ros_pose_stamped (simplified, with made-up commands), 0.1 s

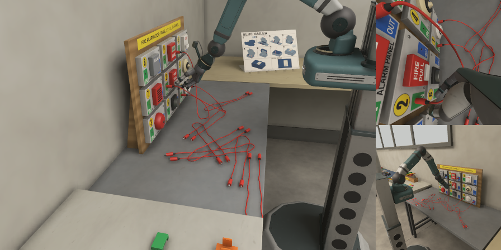R 674 67 1011, 74 54 -41, 3 -63 -77, 12, tips 15 28 125, 15 66 125, 7 43 74. Base. Camera 155 1236 1442, 34 -83 -45, -93 -36 -4
pose: {position: {x: 0.6738, y: 0.0673, z: 1.0111}, orientation: {x: -0.823, y: 0.159, z: -0.372, w: 0.399}}
gripper: {position: 0.0116}
thumb: {thumb_x: 0.0152, thumb_y: 0.0280, thumb_z: 0.1246}
index: {index_x: 0.0154, index_y: 0.0657, index_z: 0.1253}
middle: {middle_x: 0.0066, middle_y: 0.0435, middle_z: 0.0739}
base: {forward: 0.0000, left: 0.0000, turn_left: 0.000}

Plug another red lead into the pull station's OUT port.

pose: {position: {x: 0.6404, y: 0.0599, z: 1.0188}, orientation: {x: -0.822, y: 0.164, z: -0.374, w: 0.397}}
gripper: {position: 0.0114}
thumb: {thumb_x: 0.0154, thumb_y: 0.0280, thumb_z: 0.1248}
index: {index_x: 0.0149, index_y: 0.0659, index_z: 0.1245}
middle: {middle_x: 0.0065, middle_y: 0.0438, middle_z: 0.0737}
base: {forward: 0.0001, left: 0.0000, turn_left: 0.000}
